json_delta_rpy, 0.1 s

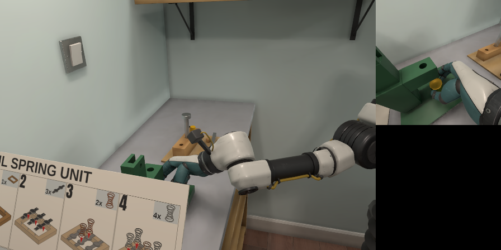R 677 -238 59, 67 19 -71, 27 -96 0, 32, tips 15 25 124, 24 71 125, 6 71 125, -10 43 56, -22 42 51. Base. Camera 719 360 518, -18 -89 -42, -98 21 -4

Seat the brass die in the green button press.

{"arm": {"position": {"x": 2.2, "y": 0.5, "z": -0.8}, "rotation": {"roll": -0.2, "pitch": -0.2, "yaw": 0.0}, "grip": 0.17}}
